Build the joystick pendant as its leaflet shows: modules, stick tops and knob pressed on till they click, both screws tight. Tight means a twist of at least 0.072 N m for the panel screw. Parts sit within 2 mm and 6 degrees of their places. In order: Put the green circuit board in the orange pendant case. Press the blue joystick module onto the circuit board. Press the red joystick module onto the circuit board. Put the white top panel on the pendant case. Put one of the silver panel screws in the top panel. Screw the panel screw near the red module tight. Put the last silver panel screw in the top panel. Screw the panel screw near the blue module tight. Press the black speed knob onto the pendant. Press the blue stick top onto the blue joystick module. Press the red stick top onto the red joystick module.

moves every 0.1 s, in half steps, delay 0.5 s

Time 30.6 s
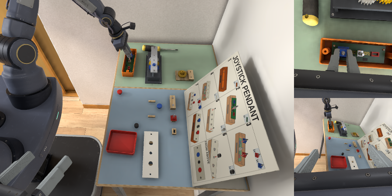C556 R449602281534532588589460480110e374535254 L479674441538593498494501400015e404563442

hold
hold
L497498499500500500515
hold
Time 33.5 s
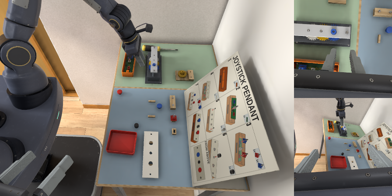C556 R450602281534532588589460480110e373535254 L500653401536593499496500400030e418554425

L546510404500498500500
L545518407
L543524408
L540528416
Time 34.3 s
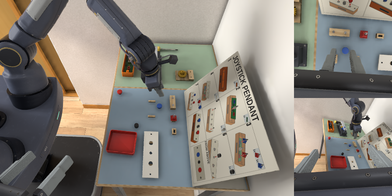C556 R450602281534532588589460480110e373535254 L520657361535594499497500400030e446566407

L502506495
L498502501
hold
hold
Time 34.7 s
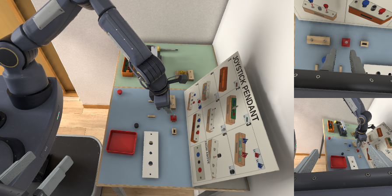C556 R450602281534532588589460480110e373535254 L526663348535594500497501400030e454573397

hold
hold
hold
L499500503
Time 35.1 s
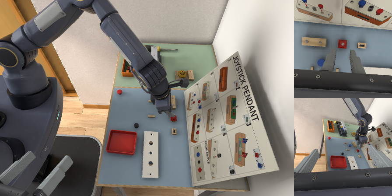C556 R450602281534532588589460480110e373535254 L526664348536593499497500400030e455574396

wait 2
L498498501
hold
L500502500
L502510499500498500500
L506524500
L512538502
L513546501
L513546501
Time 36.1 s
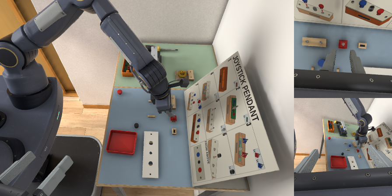C556 R450602281534532588589460480110e373535254 L527664348536593499497500400030e455574396

L513534499
L507520502
L503508501
hold
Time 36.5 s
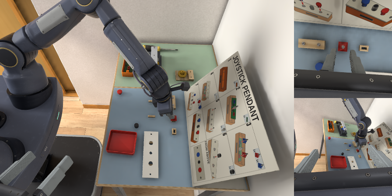C556 R450602281534532588589460480110e373535254 L529671348535594500498500400030e458578395

hold
hold
L498498501498500501470
hold
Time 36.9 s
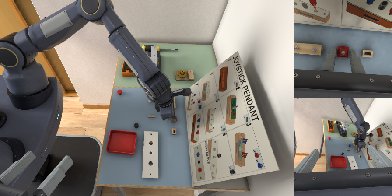C556 R450602281534532588589460480110e373535254 L531677348535594500498500400030e460582394

hold
hold
hold
hold
hold
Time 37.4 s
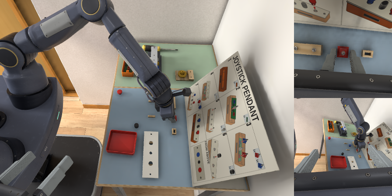C556 R450602281534532588589460480110e373535254 L531677348535594499498500400023e460583394

hold
L498492501
L496482501
L488466509
L475454518
L455448533
L436452545
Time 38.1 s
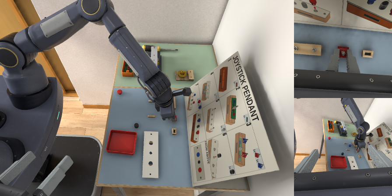C556 R450602281534532588589460480110e373535254 L531676348535594499498500400015e460582394

L423458556500502500500
L417462561
L413466569
L417472574
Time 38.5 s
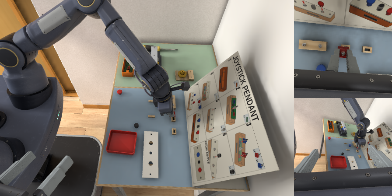C556 R450602281534532588589460480110e373535254 L526668351535594499498500400015e455575398

L422482580
L425490588501502502500
L430498590
L431500592
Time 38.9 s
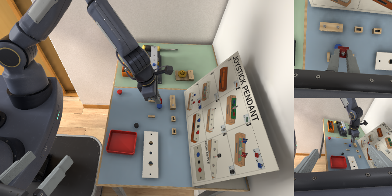C556 R450602281534532588589460480110e373535254 L510660363536593499497500400015e442562409

L433500591
L434500595
L442506598500502500500
L455514597
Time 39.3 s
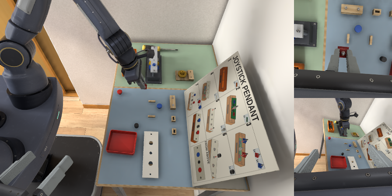C556 R450602281534532588589460480110e373535254 L495658380535594499496500400015e426553418

L470526593
L483532588
L491532570
L496526551
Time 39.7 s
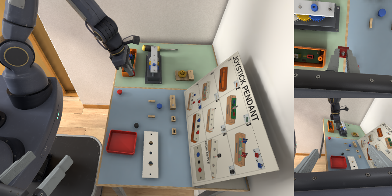C556 R450602281534532588589460480110e373535254 L482659399535594498496500400015e410549423

L498518527500502500500
L498510512
hold
hold
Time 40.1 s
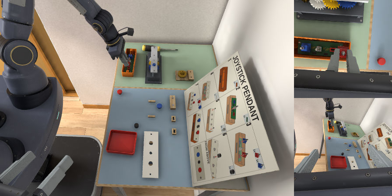C556 R450602281534532588589460480110e373535254 L477665417535594498495500400015e406552429

hold
hold
hold
L499498496
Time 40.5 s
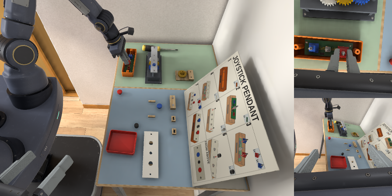C556 R450602281534532588589460480110e373535254 L477668421535594497494500400015e406554432

hold
hold
hold
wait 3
L498504501
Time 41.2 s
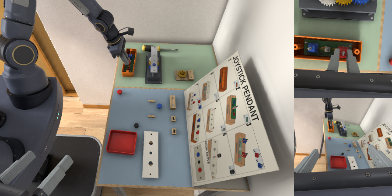C556 R450602281534532588589460480110e373535254 L477668420535594498494500400015e406554432

L498512501
L500522500500498500500
L500528500
L500526500
L498518501
L498512501
L497512499
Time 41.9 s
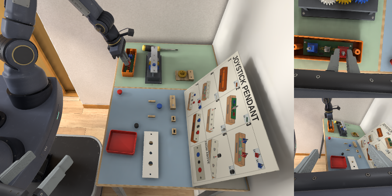C556 R450602281534532588589460480110e373535254 L477670421535594498495499400015e408555432

L497516499
L497520499
L498520501
L498514501
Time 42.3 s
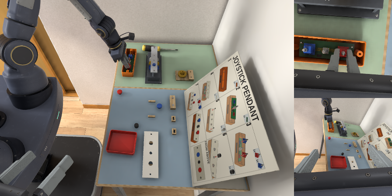C556 R450602281534532588589460480110e373535254 L478674421535594498495500400015e412557432

hold
hold
L498506501
L498500501
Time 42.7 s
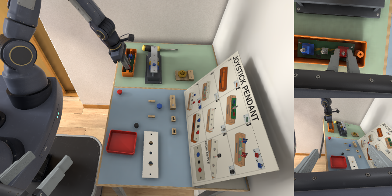C556 R450602281534532588589460480110e373535254 L478676421536593498495500400015e413557432

L498498501
hold
hold
L497498499500500500515
hold
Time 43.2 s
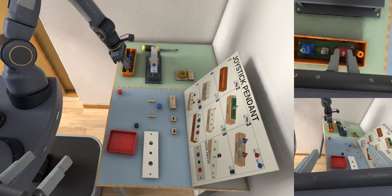C556 R450602281534532588589460480110e373535254 L478676421536593498495500400015e413557432

hold
L498498501
hold
hold
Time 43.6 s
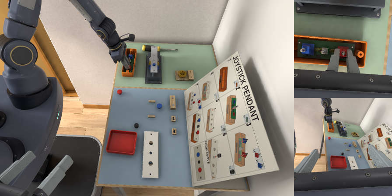C556 R450602281534532588589460480110e373535254 L478676421535594498495499400015e413557433

hold
L497492499
L499482498
L499466496500502500500
L501454491500504500500
L504454473501510502500
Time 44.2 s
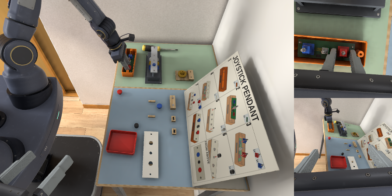C556 R450602281534532588589460480110e373535254 L478676421535594498495499400030e413557433

L511460451501518504500
L516476427502526506500
L520488410503534507500
L523496401502538510500
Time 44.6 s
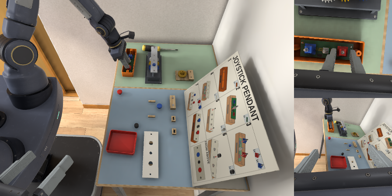C556 R450602282534532588589460480110e373535254 L478670420535594497494499400030e408555432

L524498396502540510500
L524498392503540507500
L524498392505540507500
L524498392506540509500
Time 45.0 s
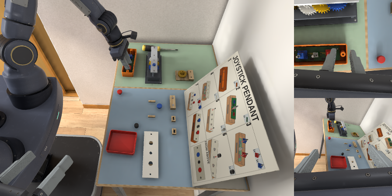C556 R450602281534532588589460480110e373535254 L481664406530595493477501403030e411554430

L523500394506540509500
L522500399505540507500
L524498396505540507500
L524498398507540506500
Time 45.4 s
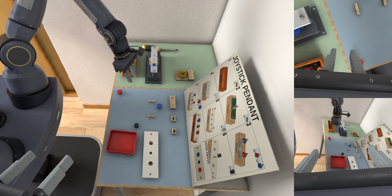C556 R450602281534532588589460480110e373535254 L487664385521597488451500413030e424560428

L522498399506540504500
L524498398506540504500
L524498396508540503500
L524498396508540503500
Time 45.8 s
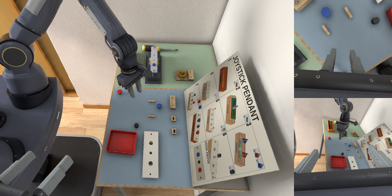C556 R450602281534532588589460480110e373535254 L492664363512598487428500431030e439567420

L525498400508538503500
L526498402509538501500
L525500400509540501500
L523502407509538501500
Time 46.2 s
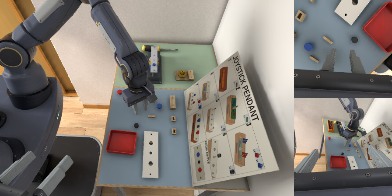C556 R450602281534532588589460480110e373535254 L497664342505599490411500454030e453575406

L522504414507534502500
L517504433506526500500
L512506454504518499500
L506506478
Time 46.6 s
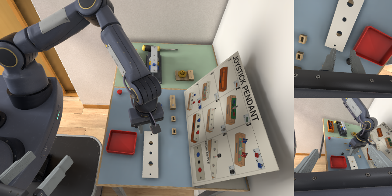C556 R450602281534532588589460480110e373535254 L503664321501600496402500481030e461583387

L502506493
hold
hold
hold
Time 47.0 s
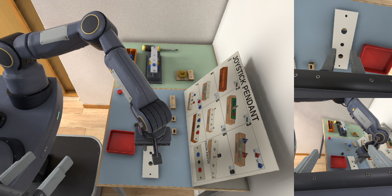C556 R450602281534532588589460480110e373535254 L507665307499600500400499500030e464590370

hold
L497500503
L498500505
hold
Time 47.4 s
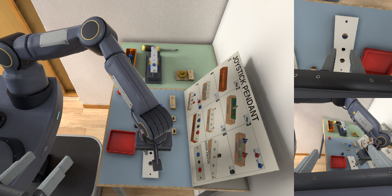C556 R450602281534532588589460480110e373535254 L507666306500600500400500501030e464591369

hold
L499498503500502500500
hold
L499498503500500500537
L497502503
L497506503
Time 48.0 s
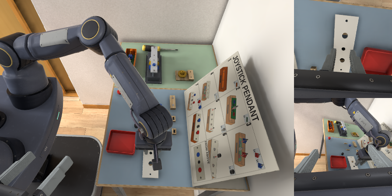C556 R450602281534532588589460480110e373535254 L507666306500600500400500501030e464591369

L497512508
L497516510
L496518512499502498500
L495520510
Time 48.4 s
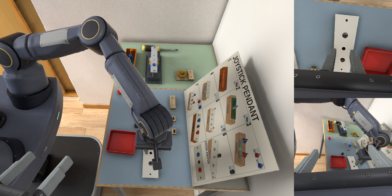C556 R450602281534532588589460480110e373535254 L507666307500600500400500501030e464591369

L496522512
L497526510
L497530508
L497534503
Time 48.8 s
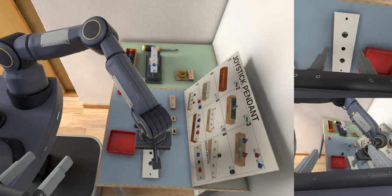C556 R450602281534532588589460480110e373535254 L507670308500600500400500502067e465592371

L499526503
L499514503
L499506503
hold
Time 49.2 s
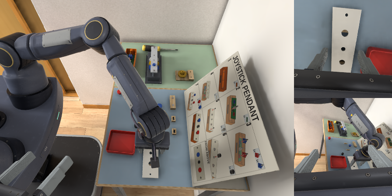C556 R450602281534532588589460480110e373535254 L507675310500600500400500502067e465594372

hold
hold
L498498501500500500460
L498498501500500500460
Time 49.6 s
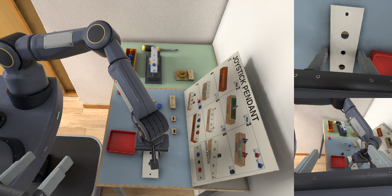C556 R450602281534532588589460480110e373535254 L507679310500600500400500502067e466596372

L498498501500500500460
L498498501500500500460
L498498501500500500490
L498498501498502501490
L499498503498500501490
L497498503500500500500
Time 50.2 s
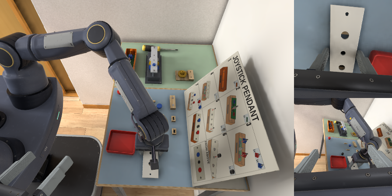C556 R450602281534532588589460480110e373535254 L507680310500600500400500502058e466596372

hold
L498498501
hold
hold
hold
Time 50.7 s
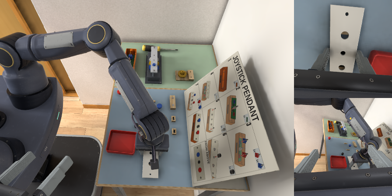C556 R450602281534532588589460480110e373535254 L507680310500600500400500503057e466597372

L499490503
L497482503
L494466511
L488452520
L482432535
L473426547
